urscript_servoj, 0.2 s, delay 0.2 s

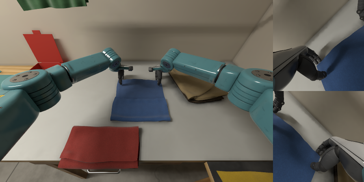R joints 93 18 -92 59 60 -58 50, 702 -133 866, -4 0 -100, 100 0 -4, 38, tips 15 20 124, 21 73 125, 4 74 125. L joints 91 11 -88 51 57 -59 49, 709 95 866, -4 0 -100, -100 0 4, 38, tips 15 -20 125, 21 -73 125, 4 -74 125. Torso joints 244. Base. Head 0 45. Camera 176 0 1300, 71 0 -71, 0 -100 0
servoj([1.6222, 0.3198, -1.6019, 1.0285, 1.0439, -1.0105, 0.8748]) # right
rq_move(154) # right
set_thumb([0.015, 0.020, 0.124]) # right
set_index([0.021, 0.073, 0.125]) # right
set_middle([0.004, 0.074, 0.125]) # right
servoj([1.5946, 0.1900, -1.5361, 0.8956, 1.0013, -1.0382, 0.8537]) # left
rq_move(153) # left
set_thumb([0.015, -0.020, 0.125]) # left
set_index([0.021, -0.073, 0.125]) # left
set_middle([0.004, -0.074, 0.125]) # left
set_torso([0.244])
set_base([0.000, 0.000, 0.0000])
set_head([0.0006, 0.7845])

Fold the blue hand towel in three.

servoj([1.6153, 0.3079, -1.6367, 1.0034, 1.0481, -0.9708, 0.8862]) # right
rq_move(153) # right
set_thumb([0.015, 0.021, 0.124]) # right
servoj([1.5738, 0.1781, -1.5401, 0.8690, 0.9865, -1.0105, 0.8529]) # left
rq_move(154) # left
set_index([0.021, -0.074, 0.125]) # left
set_middle([0.004, -0.074, 0.126]) # left
set_torso([0.243])
set_head([0.0006, 0.7821])
